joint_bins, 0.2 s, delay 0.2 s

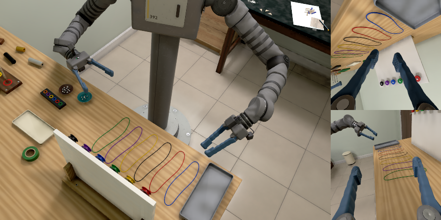R joints -24 35 18 127 124 -63 135, 407 -222 170, 53 83 -14, 84 -54 -1, 124. L joints 30 56 -28 98 -104 62 -84, 613 281 139, 51 -64 -58, 86 31 41, 36. Camera 1189 148 1093, -60 -5 -80, -18 98 8

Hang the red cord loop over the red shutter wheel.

128 128 128 128 128 128 128 255 148 121 107 128 102 144 129 73
